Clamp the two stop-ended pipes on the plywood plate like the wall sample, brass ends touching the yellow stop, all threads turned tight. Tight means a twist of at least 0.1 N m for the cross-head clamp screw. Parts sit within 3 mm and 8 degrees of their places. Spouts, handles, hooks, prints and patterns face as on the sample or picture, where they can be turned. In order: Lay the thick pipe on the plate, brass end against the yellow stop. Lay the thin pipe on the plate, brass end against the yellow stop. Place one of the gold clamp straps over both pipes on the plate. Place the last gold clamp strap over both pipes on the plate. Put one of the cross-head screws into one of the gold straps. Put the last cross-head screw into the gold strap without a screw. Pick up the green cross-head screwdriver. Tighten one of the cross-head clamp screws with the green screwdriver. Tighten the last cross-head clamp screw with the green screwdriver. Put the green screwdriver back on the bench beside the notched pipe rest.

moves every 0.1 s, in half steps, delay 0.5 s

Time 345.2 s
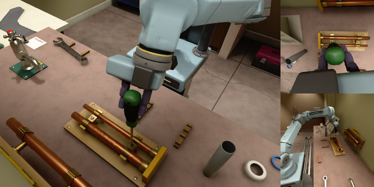C549 R501578308476590464413497550031e574554377

R486506502502572504500
R490498502e469488494
R496488502501498502500e501482508
R504484500499458503500
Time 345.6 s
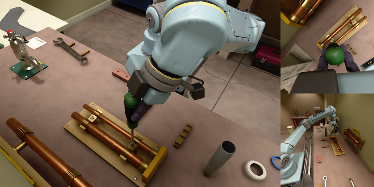C549 R499579306459591491471497596031e568568367

R512492497501426502500
R516496497500404500500
R518496501498396501500
R516496506498396501500
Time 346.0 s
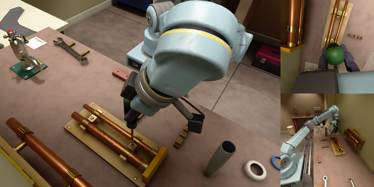C549 R496579307459590512521496598031e556568363

R515496509500398500500e519426553
R510498509500402500500
R511500510500404500500
R510498513500404500500
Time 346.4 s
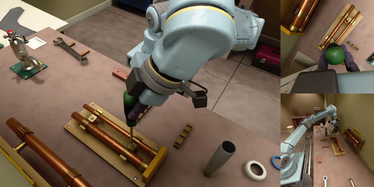C549 R498577306458590491471496596031e567564369

R504498514500404500500
R502500514500404500500e417428530
R500500515500402500500e408446519
R500500515500400500500
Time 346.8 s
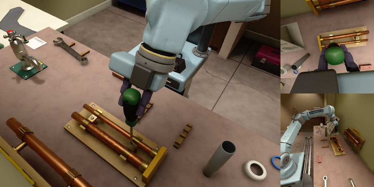C549 R501577308476590464413496548031e572548380

R494500516499400498500
R490500513499398498500
R489500509500404500500
R488502508500418500500e439522472
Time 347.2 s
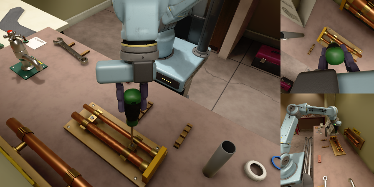C549 R503577311507591459403497477031e557529389

R492502506499444498500e467522475
R496502502499474498500
hold
hold
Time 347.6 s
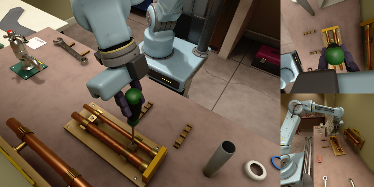C549 R502578314534591476446498416031e536524389

R498510501500488500500
R496516502500482500500
R502512499500512500500
R507512497501550502500
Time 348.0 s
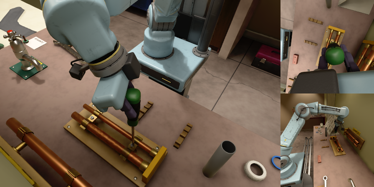C549 R500578315542590493487498401031e527528384

R511512491502578504500
R511512486503596501500
R511512484503604501500
R508512483503606501500
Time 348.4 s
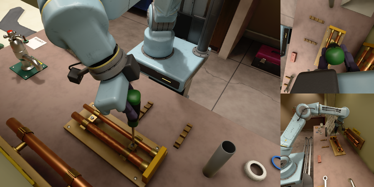C549 R500579315543590496494498400031e525529383

R503512483503604501500
R501512482503602501500
R499512483503598501500
R495510485503596501500e579596461
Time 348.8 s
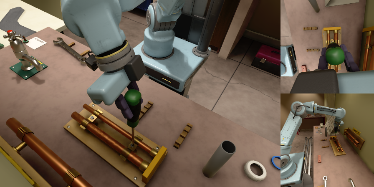C549 R502579314535590474444497417031e539526387

R493510485503594501500e560604453
R491508484501596502500
R488506488499598503500
R484506489499602503500
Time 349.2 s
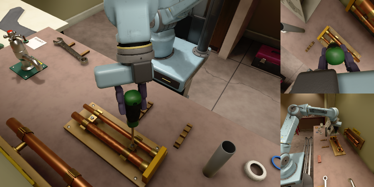C549 R503579311506590457402497480031e561534386

R483506492499604503500e471576449
R481508496501604502500e449562450
R480508500501604502500
R484506503499590503500
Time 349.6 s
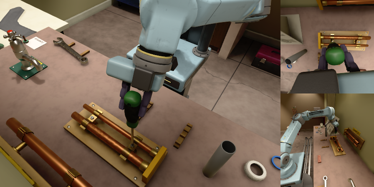C549 R502579308476591465413497550031e574553377

R486506504499568503500
R492498501501532502500e472488495
R497488499501494502500e501478508
R506484499499454503500
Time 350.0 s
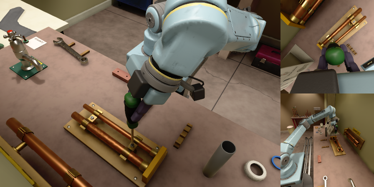C549 R499579306458590491472496596031e568568367

R513490499500422500500
R517494499500404500500
R516496502498394501500
R515496504498396501500
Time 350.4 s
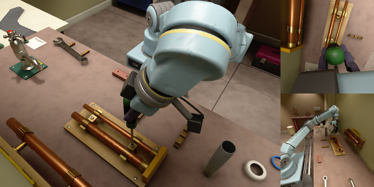C549 R496579307459590512521496598031e557568363

R515496509500398500500e515422554
R513498510500400500500e490416552
R511500510498402501500e468408551
R508498514498406501500e451416542
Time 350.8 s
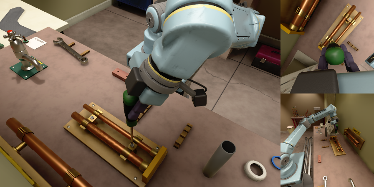C549 R498577306458590490469496595031e568563369

R506498513500416500500e443436530
R503500512500426500500e437448521
R500500511500426500500
R498500514500416500500
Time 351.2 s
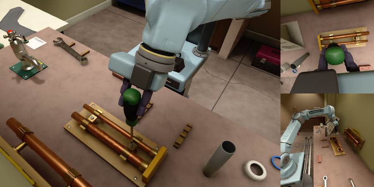C549 R501577308478591464411496546031e571546381

R495500513500406500500
R493498514500400500500
R490500513500398500500
R489502509499410498500e427516473
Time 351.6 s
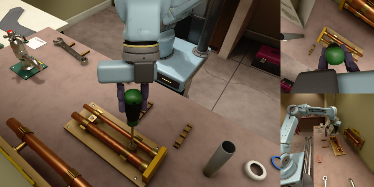C549 R503577310505591458402497482031e560531388

R490502507499426498500e448524471
R495502504500456500500e471518480
R496502502500484500500
hold
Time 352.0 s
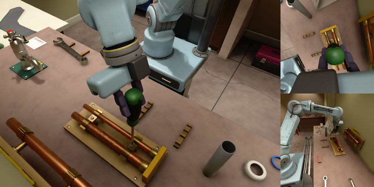C549 R502578313531591472437498423031e539524389

hold
R500508500500488500500
R498514501500482500500
R501512497500512500500
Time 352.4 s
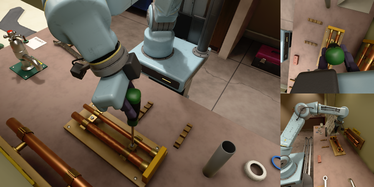C549 R500578315542591492485498401031e527528385

R507506497500548500500
R512506492500578500500
R512506488500598500500
R511506486501606502500
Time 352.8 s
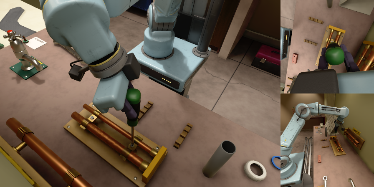C549 R500579315542590494491498400031e526528384

R508506483503606501500
R503506483502602499500
R502506484500600500500e604564478
R500506485501598502500e595582468
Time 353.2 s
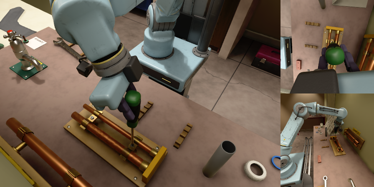C549 R501580314539590482462498408031e534527386

R497504484503596501500e578592463
R493504485500594500500e556596458
R490504487500596500500e537598455
R488504488499598503500
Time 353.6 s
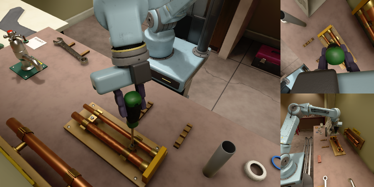C549 R503580311514590460408497462031e556531387

R487504490499600503500
R486504493499600503500
R483504497499602503500e455560452
R482504499499602503500
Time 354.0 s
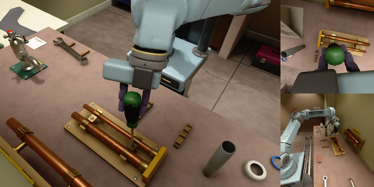C549 R502579309484591461406497533031e572549379

R483504501499590503500
R484504503499570503500
R490498502501536502500e470488496
R497488499501498502500e500478509
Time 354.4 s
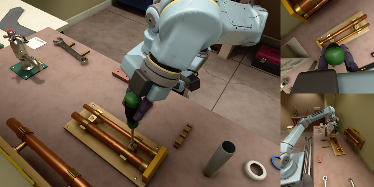C549 R500579307461590483454497588031e571565370

R506484499499458503500
R513488499499424503500
R515494500501406502500
R516496502500396500500
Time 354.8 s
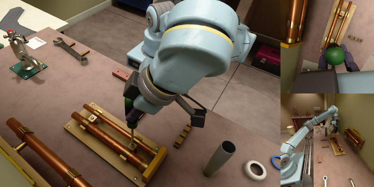C549 R497579307458590510517497599031e558570363

R515496504500394500500e541436552
R514496507498398501500e519426553
R513498510500402500500e495414553
R512498512500404500500e470408551
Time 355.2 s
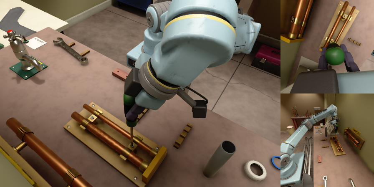C549 R498577307456590499490497599031e564566367

R509498511500406500500e450412544
R506500513500414500500e442430532
R501500513500424500500e438444523
R500500511500426500500e431452517
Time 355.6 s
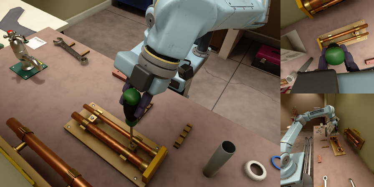C549 R501577307470590469423496564031e573552377

R499498512500418500500e418458512
R498500514499408498500
R493500514499400498500
R490500513500398500500
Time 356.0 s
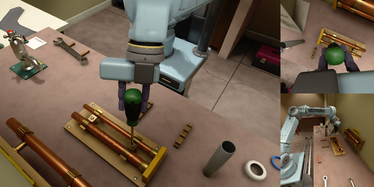C549 R503577310497591458400497498031e564534387

R490500511500406500500
R490502507499422498500
R493502503499450498500
R496502502500480500500
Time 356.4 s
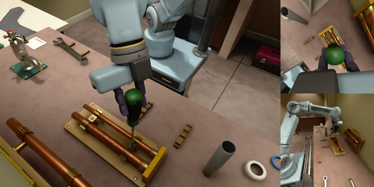C549 R503578312524591465421498439031e546525390

hold
hold
R500502500500498500500e506504495
R498508501499488498500e505512487
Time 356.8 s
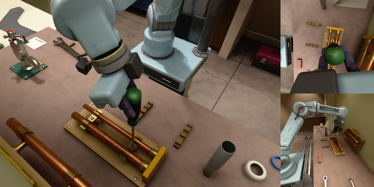C549 R501578315541590489478498402031e528526386

R497516499499484498500e503518483
R499514498500512500500
R505510496501548502500
R509512491501580502500e568484520
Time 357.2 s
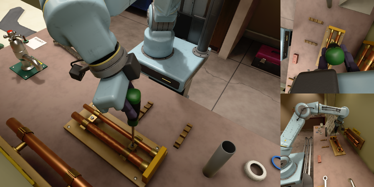C549 R500578315542590493487499401031e526527385

R512512488503598501500e589490522
R511512484503606503500
R508512483503606503500
R503512483503604501500
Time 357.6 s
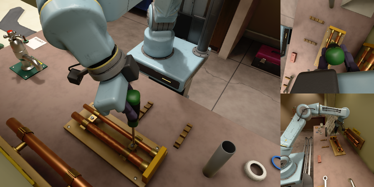C549 R500579315544590493489498401031e527529383

R501512482503602501500
R499512483503600501500e595586467
R495510485503596501500e578598459
R492510486503594501500
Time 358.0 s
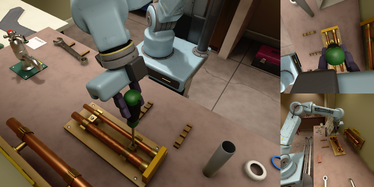C549 R502579313529590467429497430031e545527387

R489510485503596501500
R488510488501596502500
R484506489499598503500e494588452
R483506492499600503500e474578450
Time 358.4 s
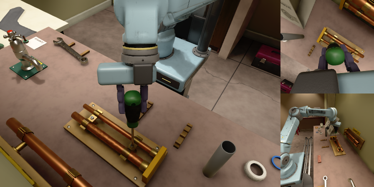C549 R503579310498590456400497499031e567539384

R482506495501600502500e454556455
R482508499501600502500e438536460
R481508502499592503500
R484508503499574503500
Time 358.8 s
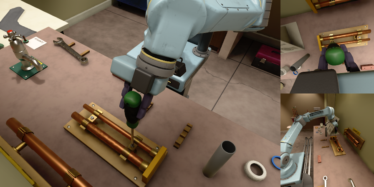C549 R501579307470590469423497564031e574559375

R490500502501538502500
R497490499500500500500
R504484500499462503500
R511488500499430503500
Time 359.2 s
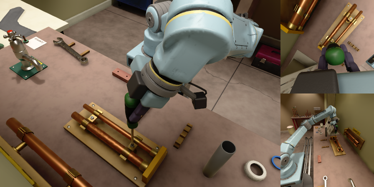C549 R498579306456590498488496599031e565570365

R514494498500408500500
R515496500500396500500
R515496504500396500500
R516498506500398500500
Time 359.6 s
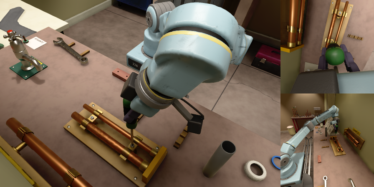C549 R496579307457590511518496598031e557570363

R513498510500402500500
R512500512498404501500
R508500514500404500500e459410545
R506500513500404500500e436414537
